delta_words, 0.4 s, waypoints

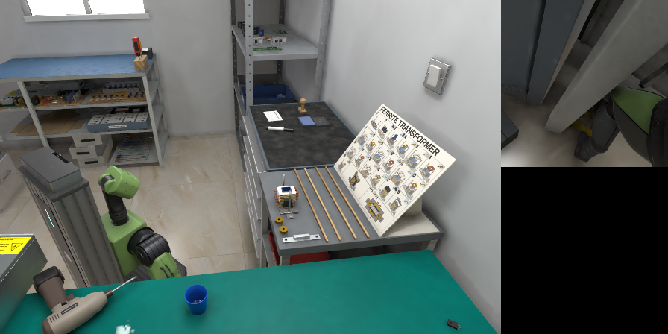R 79 1522 931, 2 100 1, 99 -2 -11, 31, tips 13 15 107, 16 79 109, 6 43 74, -10 40 66. Base. Camera 1519, 0 54 84, 100 1 0

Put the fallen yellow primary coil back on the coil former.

R right 1 down 4 near 3 tipnear 1 close 6t503504499i501495499m500500500r500500500 B500500500
